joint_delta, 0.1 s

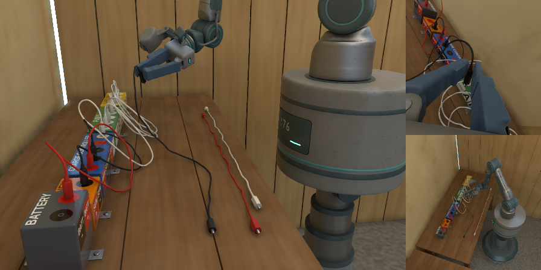R joints 47 39 131 109 66 -13, 515 -202 998, 88 33 -35, 45 -82 36, 11. Torso joints 229. Base. Camera 670 762 1160, -31 -89 -34, -95 33 0

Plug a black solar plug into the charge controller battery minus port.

R407547509644605500489
